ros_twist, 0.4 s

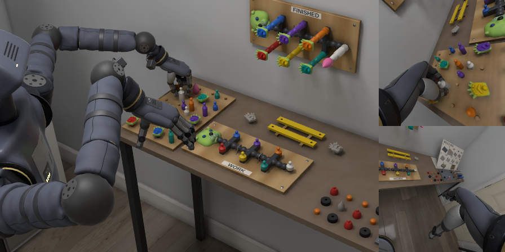R 432 -88 324, 0 0 -100, 100 0 0, 96, tips 15 -12 123, 21 106 124, 4 106 125, -13 107 122, -28 104 102. L 477 558 41, 0 0 -100, -100 0 0, 7, tips 15 -31 125, 15 -65 126, 6 -43 74, -10 -40 66, -22 -39 60. Base. Camera 485 -1261 1205, 1 81 -58, 100 -5 -7

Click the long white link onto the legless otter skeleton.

right_twist: {linear: {x: 0.000, y: 0.000, z: 0.000}, angular: {x: 0.00, y: 0.00, z: 0.00}}
right_gripper: {position: 0.096}
right_thumb: {thumb_x: 0.000, thumb_y: 0.000, thumb_z: 0.000}
right_index: {index_x: 0.000, index_y: 0.000, index_z: 0.000}
right_middle: {middle_x: 0.000, middle_y: 0.000, middle_z: 0.000}
right_ring: {ring_x: 0.000, ring_y: 0.000, ring_z: 0.000}
right_little: {little_x: 0.000, little_y: 0.000, little_z: 0.000}
left_twist: {linear: {x: 0.000, y: -0.002, z: 0.053}, angular: {x: 0.00, y: 0.00, z: 0.00}}
left_gripper: {position: 0.000}
left_thumb: {thumb_x: 0.007, thumb_y: -0.047, thumb_z: -0.019}
left_index: {index_x: 0.010, index_y: 0.042, index_z: -0.019}
left_middle: {middle_x: 0.000, middle_y: 0.000, middle_z: -0.008}
left_ring: {ring_x: 0.000, ring_y: 0.000, ring_z: -0.008}
left_little: {little_x: 0.002, little_y: 0.000, little_z: -0.008}
cmd_vel: {linear: {x: 0.000, y: 0.000}, angular: {z: 0.000}}
